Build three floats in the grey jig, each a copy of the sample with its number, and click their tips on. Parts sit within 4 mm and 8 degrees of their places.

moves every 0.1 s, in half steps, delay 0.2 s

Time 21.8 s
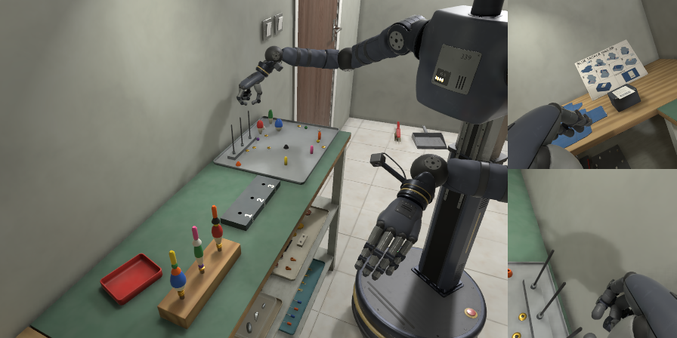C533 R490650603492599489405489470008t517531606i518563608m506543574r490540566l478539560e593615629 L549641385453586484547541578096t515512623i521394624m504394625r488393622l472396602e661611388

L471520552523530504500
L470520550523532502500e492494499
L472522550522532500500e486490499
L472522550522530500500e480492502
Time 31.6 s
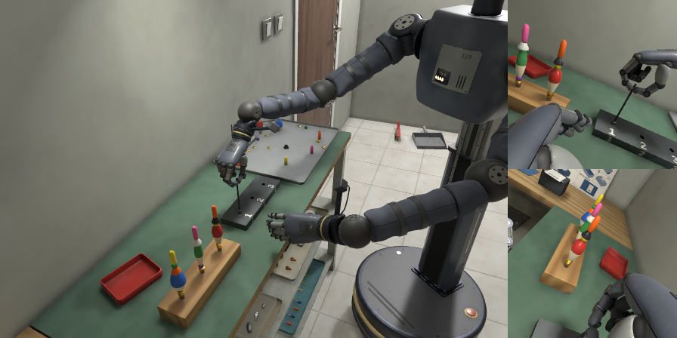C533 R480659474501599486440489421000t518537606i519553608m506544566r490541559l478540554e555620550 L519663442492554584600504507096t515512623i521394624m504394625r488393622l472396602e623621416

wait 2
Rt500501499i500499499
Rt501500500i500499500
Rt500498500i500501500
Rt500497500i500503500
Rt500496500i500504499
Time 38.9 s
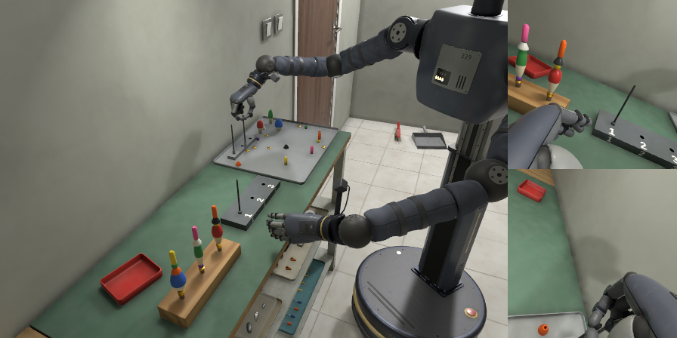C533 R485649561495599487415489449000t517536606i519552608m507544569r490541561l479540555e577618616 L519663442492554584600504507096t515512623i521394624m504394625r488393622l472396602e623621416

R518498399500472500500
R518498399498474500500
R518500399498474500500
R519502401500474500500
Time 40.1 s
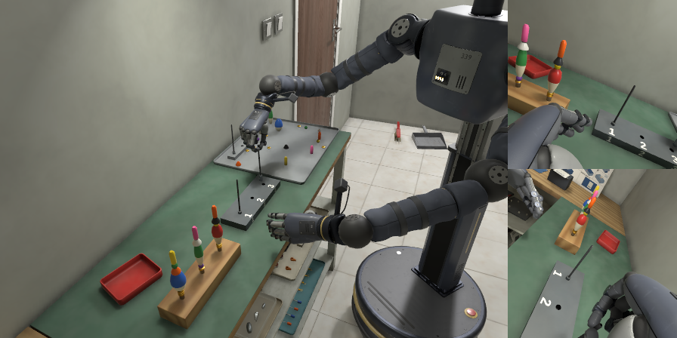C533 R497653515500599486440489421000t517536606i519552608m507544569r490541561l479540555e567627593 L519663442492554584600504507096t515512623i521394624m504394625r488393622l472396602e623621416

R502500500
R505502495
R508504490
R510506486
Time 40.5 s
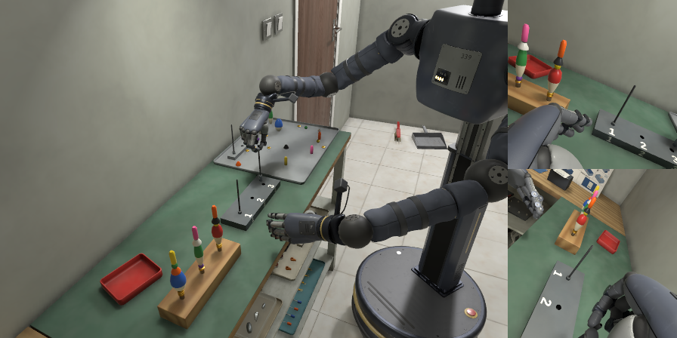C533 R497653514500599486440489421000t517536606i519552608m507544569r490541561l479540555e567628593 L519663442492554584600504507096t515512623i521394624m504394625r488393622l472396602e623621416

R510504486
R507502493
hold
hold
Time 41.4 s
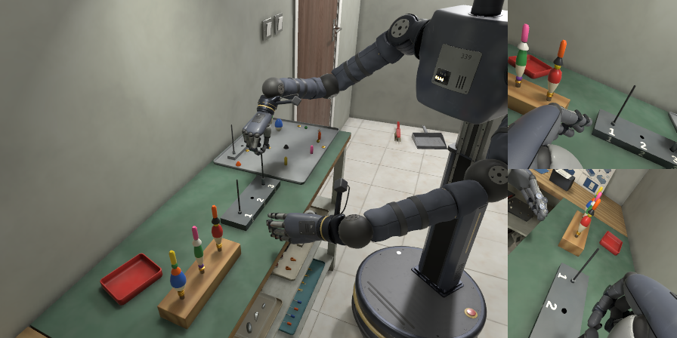C533 R499654512500599486440489421000t517536606i519552608m507544569r490541561l479540555e567629592 L519663442492554584600504507096t515512623i521394624m504394625r488393622l472396602e623621416

R500504500
R500506500
R502506500
R502506500
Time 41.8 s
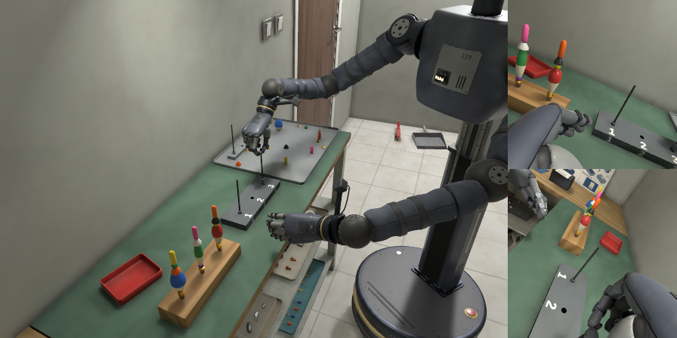C533 R499655512500599486440489421000t517536606i519552608m507544569r490541561l479540555e568629592 L519663442492554584600504507096t515512623i521394624m504394625r488393622l472396602e623621416

hold
hold
hold
R500504500
R502510500
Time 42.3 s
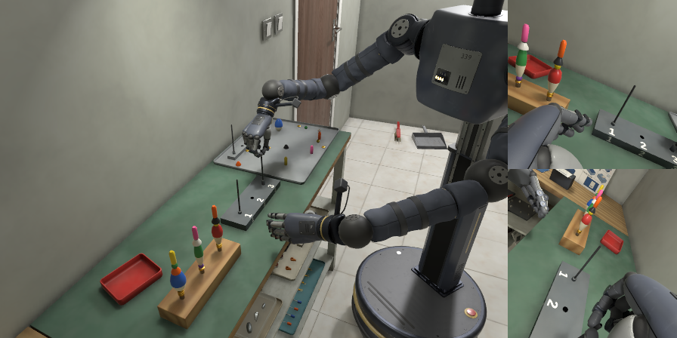C533 R499656512500599486440489421000t517536606i519552608m507544569r490541561l479540555e568629592 L519663442492554584600504507096t515512623i521394624m504394625r488393622l472396602e623621416

R504512499
R504510499
R504506501
hold
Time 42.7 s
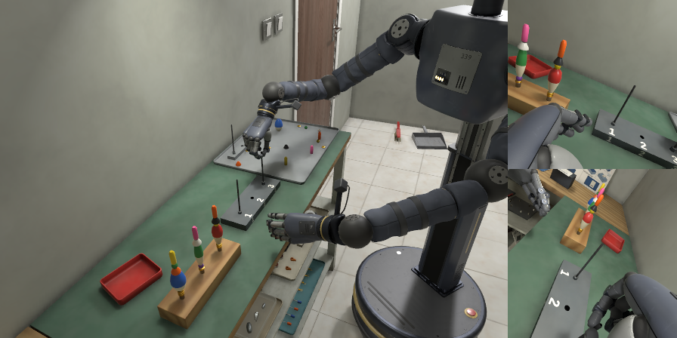C533 R500658512500599486440489421000t517536606i519552608m507544569r490541561l479540555e569630592 L519663442492554584600504507096t515512623i521394624m504394625r488393622l472396602e623621416

R500500500
hold
Ri500498499
Rt500501500i500499500
Rt500499500i500501500
Rt500498500i500502500
Rt500496501i500504500
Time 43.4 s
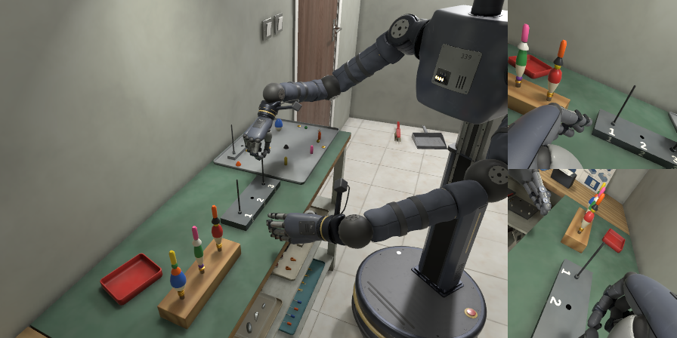C533 R500659512500599486440489421000t517536607i519552609m507544569r490541561l479540555e569630592 L519663442492554584600504507096t515512623i521394624m504394625r488393622l472396602e623621416

Rt500495500i499505500
Rt499491500i498512500m500500502r500500502l500500502
Rt500495499i499510499m500499503l500499503
Rt500498500m500499503r500500502
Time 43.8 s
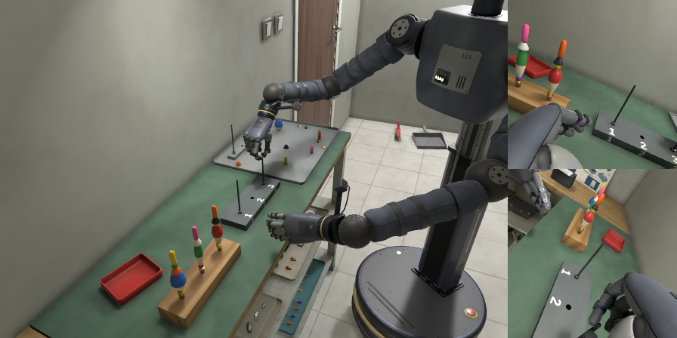C533 R500659512500599486440489421004t517531607i518557609m507544569r490541561l479540555e569630592 L519663442492554584600504507096t515512623i521394624m504394625r488393622l472396602e623621416

Rm500500503r500500502l501499502
R500496502t500501500m500501503r500500502
R501480506r500500502l500500501
R501466514l500500501
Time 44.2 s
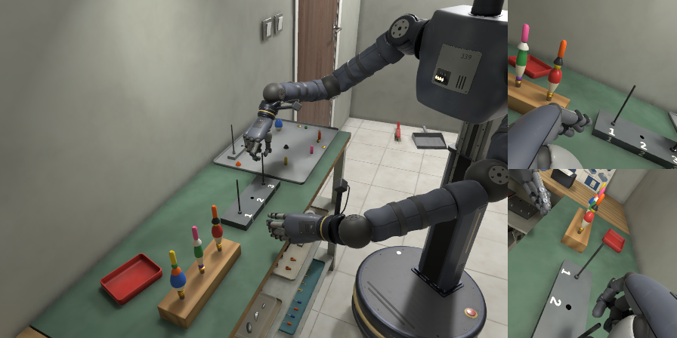C533 R500659512500599486440489421012t517527607i518566608m507543573r490541564l479539558e569630592 L519663442492554584600504507096t515512623i521394624m504394625r488393622l472396602e623621416

R502476542497504496500
R505498572495508493500
R506518590494510491500r500499501
R508528598494512491500
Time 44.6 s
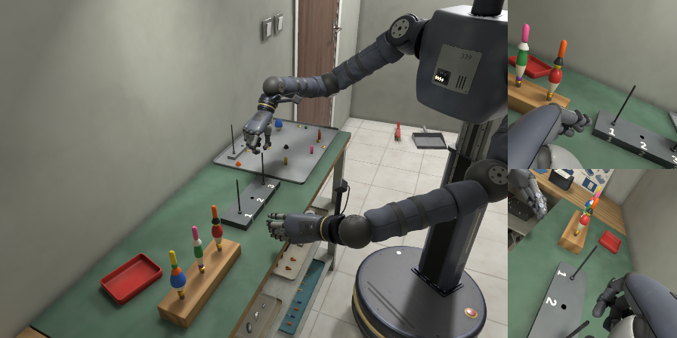C533 R500654519502599485438489423012t517528606i518566608m507544574r490541565l478539560e571627600 L519663442492554584600504507096t515512623i521394624m504394625r488393622l472396602e623621416

R506530599494512491500
R506530599494512491500
R508532598494512489500
R508534598494512489500
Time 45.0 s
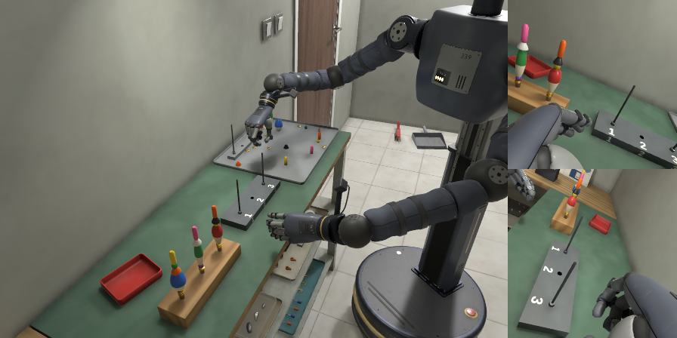C533 R502660540507598480430490429012t517528606i518566608m507544574r490540566l479539560e581625614 L519663442492554584600504507096t515512623i521394624m504394625r488393622l472396602e623621416

R506532599494512491500
R506532601494512491500
R506532601494512489500
R507534596494512489500
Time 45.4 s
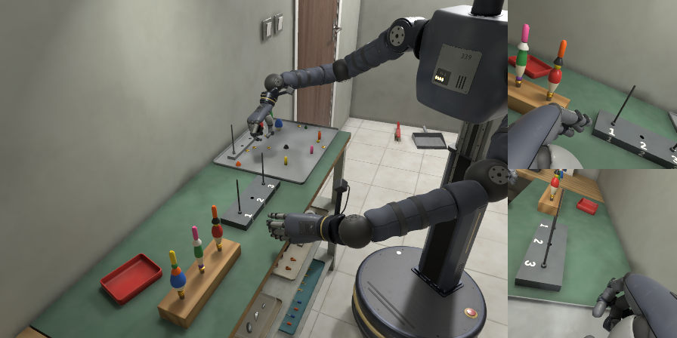C533 R503667562512596474423492436012t517528606i518566608m507544574r490540566l479539560e589622622 L519663442492554584600504507096t515512623i521394624m504394625r488393622l472396602e623621416

R510542590494512491500
R512550577497510492500
R510548545497506494500
R506540513499502496500
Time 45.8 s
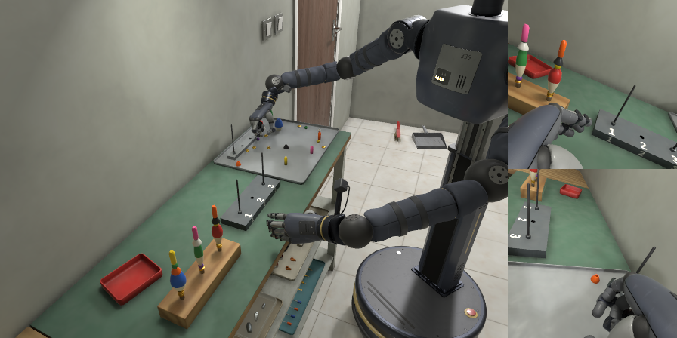C533 R505676583516593468417495444012t517528606i518566608m507544574r490540566l479539560e594623624 L519663442492554584600504507096t515512623i521394624m504394625r488393622l472396602e623621416

R504524499
hold
R502500500
hold
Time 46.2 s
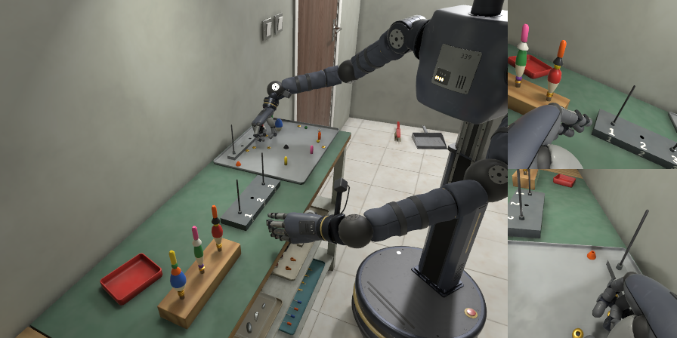C533 R507683586518593467416496446012t517528606i518566608m507544574r490540566l479539560e594625622 L519663442492554584600504507096t515512623i521394624m504394625r488393622l472396602e623621416

hold
hold
R503510493
R504522489
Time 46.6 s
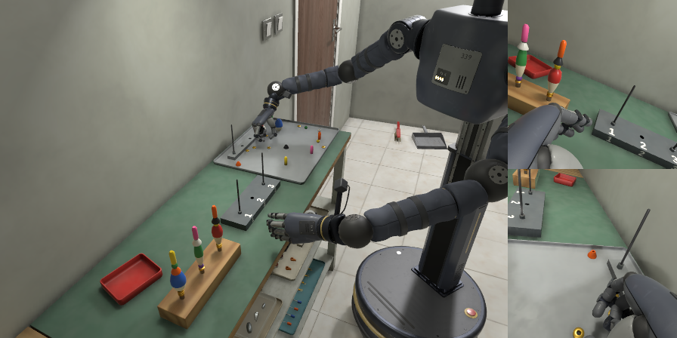C533 R507683587518593467416497446012t517528606i518566608m507544574r490540566l479539560e595625622 L519663442492554584600504507096t515512623i521394624m504394625r488393622l472396602e623621416

R506528487
R506528489
R505524493
R501516496
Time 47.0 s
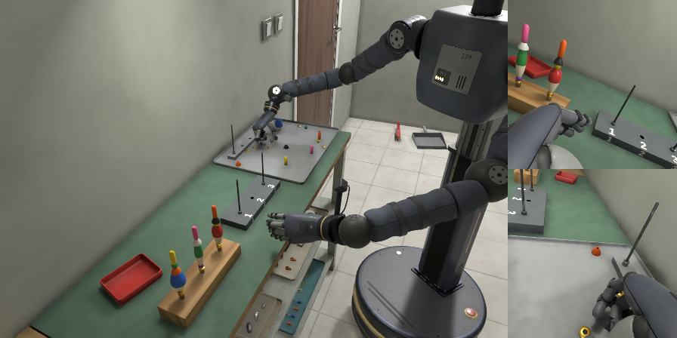C533 R508687584518593467416497446012t517528606i518566608m507544574r490540566l479539560e595628620 L519663442492554584600504507096t515512623i521394624m504394625r488393622l472396602e623621416

R500508498
hold
hold
Rt500505500i500495500
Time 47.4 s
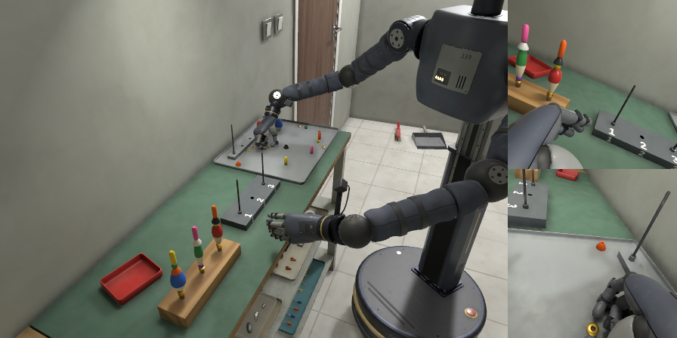C533 R508690583518593467416497446012t517528606i518566608m507544574r490540566l479539560e595629619 L519663442492554584600504507096t515512623i521394624m504394625r488393622l472396602e623621416

hold
Ri500495500
Ri501495500
Ri501495500
Rt500502500i501495500
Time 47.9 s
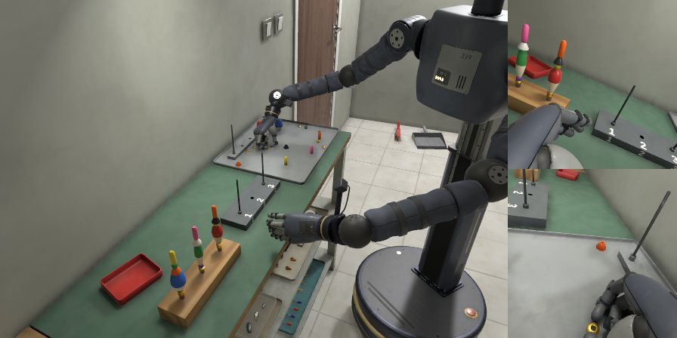C533 R508690583518593467416497446005t518532606i518561608m507544574r490540566l479539560e595629619 L519663442492554584600504507096t515512623i521394624m504394625r488393622l472396602e623621416

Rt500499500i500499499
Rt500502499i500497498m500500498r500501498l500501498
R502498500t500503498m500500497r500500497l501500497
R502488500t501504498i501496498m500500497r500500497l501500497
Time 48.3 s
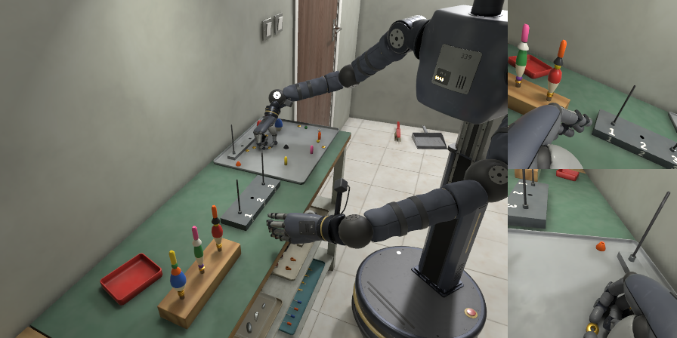C533 R508690583518593467416497446004t517532606i519558608m507544574r490540566l479539560e595629619 L519663442492554584600504507096t515512623i521394624m504394625r488393622l472396602e623621416

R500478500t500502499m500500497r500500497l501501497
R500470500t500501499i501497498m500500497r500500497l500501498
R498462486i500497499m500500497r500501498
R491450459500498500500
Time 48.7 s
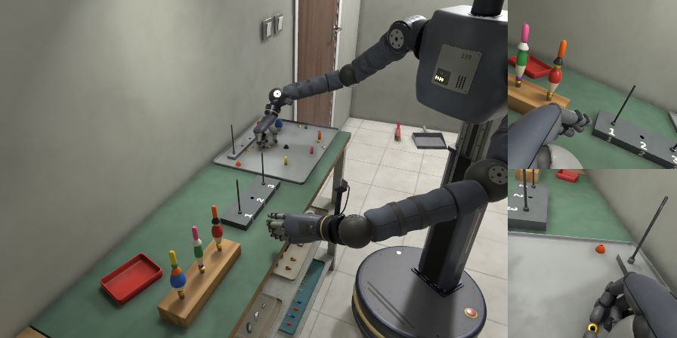C533 R508687583518593467416497446003t518533606i519558608m507544570r490540562l479540556e596627621 L519663442492554584600504507096t515512623i521394624m504394625r488393622l472396602e623621416

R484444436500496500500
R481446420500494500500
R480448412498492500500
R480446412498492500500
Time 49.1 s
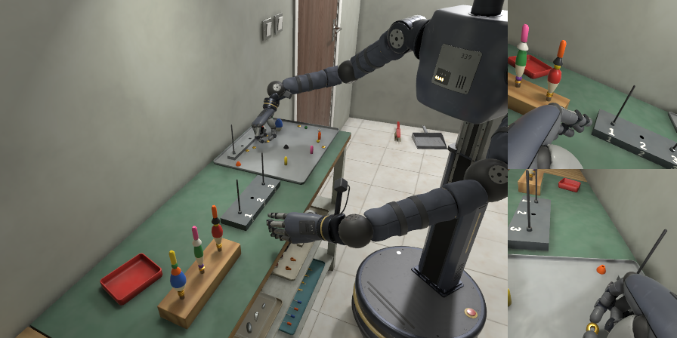C533 R506676573518593468417497444003t518533606i518558608m507544568r490541561l479540555e591625621 L519663442492554584600504507096t515512623i521394624m504394625r488393622l472396602e623621416

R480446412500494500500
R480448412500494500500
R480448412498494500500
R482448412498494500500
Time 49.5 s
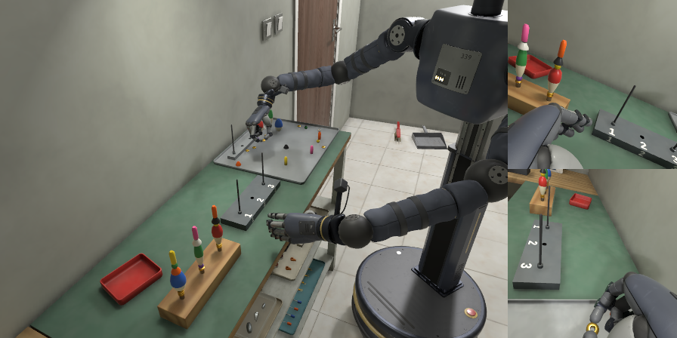C533 R501664553520593469421497439003t518533606i518558608m507544568r490541561l479540555e581624614 L519663442492554584600504507096t515512623i521394624m504394625r488393622l472396602e623621416

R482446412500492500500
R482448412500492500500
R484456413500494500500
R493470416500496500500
